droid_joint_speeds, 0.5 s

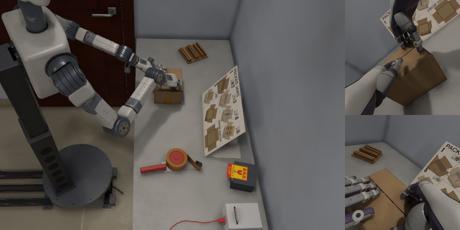R joints 20 14 -30 90 8 -63 47, 597 -106 139, 6 25 -97, 98 -18 1, 69, tips 15 4 125, 21 88 126, 4 90 125, -12 90 121, -27 90 109. L joints 32 24 -65 87 13 -42 37, 552 19 98, 15 -9 -98, -85 50 -18, 27, tips 55 -104 74, 27 -143 97, 4 -147 108, -18 -145 98, -40 -121 88. Torso joints 888. Base. Camera -99 -1089 1550, 35 46 -81, 85 -53 7

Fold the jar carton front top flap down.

[0.00, 0.00, 0.00, -0.01, 0.00, 0.01, 0.00, 0.28, 0.000, 0.000, 0.000, 0.000, 0.000, 0.000, 0.000, 0.000, 0.000, 0.000, 0.000, 0.000, 0.000, 0.000, 0.000, -0.09, -0.26, 0.13, -0.52, -0.41, 0.56, 0.12, 0.72, 0.000, 0.000, 0.000, 0.000, 0.000, 0.000, 0.000, -0.005, -0.003, 0.000, 0.000, 0.000, 0.000, 0.000, 0.000, 0.002, 0.000, 0.000, 0.000]
